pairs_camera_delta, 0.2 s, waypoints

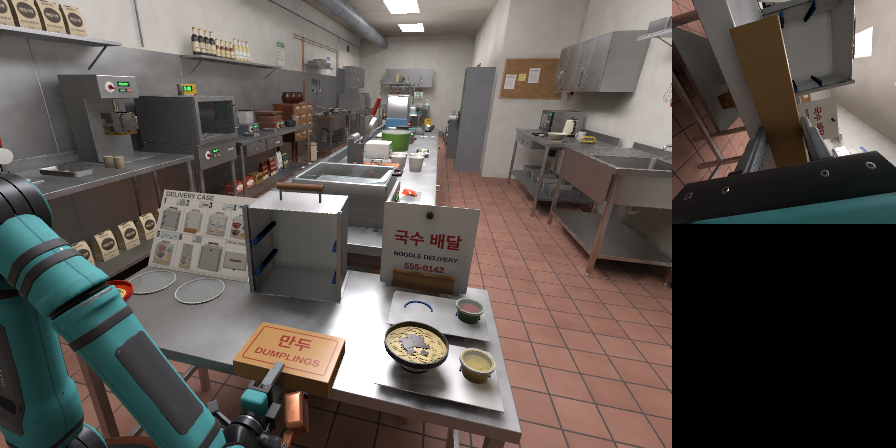R -131 349 784, 29 -34 89, 1 -93 -36, 44. Base. Camera 634, 1 -93 -36

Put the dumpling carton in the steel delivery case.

position x=-1 y=-19 z=-2 rotation rx=+0.0 ry=+0.0 rz=+0.1 grip=-10
